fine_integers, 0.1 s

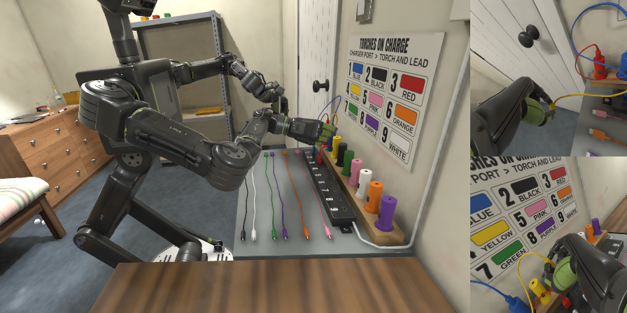R 620 -14 951, 84 37 -41, 46 -87 16, 1, tips 18 35 106, 19 57 108, 6 45 64, -10 43 58, -22 41 52. L 495 235 919, 17 -1 -99, -73 -68 -12, 4, tips 12 -33 125, 16 -60 126, 7 -44 64, -10 -43 57, -22 -42 52. Base. Camera 396 -733 1241, -11 89 -44, 99 7 -11
62048,-1360,95050,-24228,-7362,-16330,120,1774,3476,10598,1877,5701,10773,639,4491,6435,-996,4260,5773,-2200,4144,5223,49466,23473,91893,-28118,12366,-2439,438,1235,-3267,12487,1554,-5974,12623,660,-4435,6413,-1000,-4279,5715,-2210,-4173,5172,0,0,0

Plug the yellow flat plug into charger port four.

63463,1665,95507,-23422,-5601,-17560,57,1774,3976,10498,1977,5101,10474,639,4491,6335,-996,4260,5673,-2100,4144,5123,49301,25068,92275,-28992,11435,-3635,0,1495,-4241,12168,1768,-4996,12342,653,-4429,6480,-1008,-4293,5704,-2180,-4175,5160,2,-10,-3
